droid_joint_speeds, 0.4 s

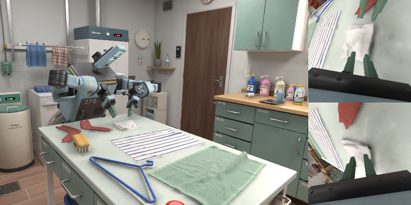R joints 142 32 -108 133 -122 80 21, 488 -101 925, 65 3 -76, -76 9 -64, 22. L joints 119 41 -91 124 56 -47 -15, 509 17 919, 46 -62 -64, -76 11 -64, 22. Torso joints 338. Base. Camera 1631 -963 1300, -66 72 -20, 73 68 3

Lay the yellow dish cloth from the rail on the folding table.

[0.12, 0.04, 0.14, 0.08, 0.21, 0.08, -0.02, 0.80, 0.11, 0.12, 0.07, 0.11, 0.19, -0.06, -0.05, 0.80, 0.000, 0.000, 0.000, 0.000]
